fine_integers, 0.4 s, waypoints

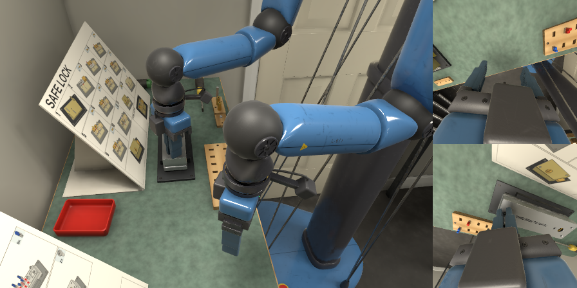R 442 29 74, 0 0 -100, 52 -86 0, 8. L 331 286 114, 0 0 -100, -49 -87 0, 75. Base. Camera 419 570 575, -11 -74 -67, -99 13 2
44188,2905,7401,-30239,-8448,14,786,33050,28569,11386,30367,-8004,51,7525,0,0,0

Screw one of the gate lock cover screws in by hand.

44164,2906,7423,-30937,5371,28,0,33036,28560,11394,30368,-8003,55,7525,49,-70,-9
